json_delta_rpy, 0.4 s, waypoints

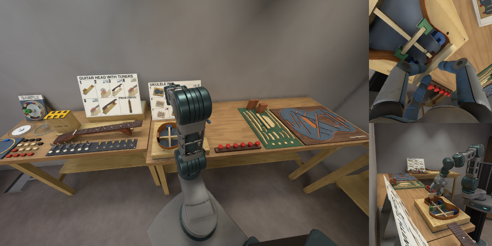R 411 -279 141, -14 -32 -94, -49 -80 34, 101, tips 0 -26 158, 37 0 158, 0 93 158, -9 0 158. Base. Head -37 43. Camera 6 113 693, 58 -44 -68, -61 -80 0

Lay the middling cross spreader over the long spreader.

{"arm": {"position": {"x": -2.0, "y": -1.6, "z": -49.0}, "rotation": {"roll": 0.0, "pitch": -0.1, "yaw": 0.0}, "grip": 0.54, "thumb": {"thumb_x": 0.0, "thumb_y": 8.7, "thumb_z": -3.6}, "index": {"index_x": 0.6, "index_y": 0.0, "index_z": 0.2}, "middle": {"middle_x": 0.0, "middle_y": -0.8, "middle_z": 0.3}, "ring": {"ring_x": -0.3, "ring_y": 0.0, "ring_z": 0.2}}}
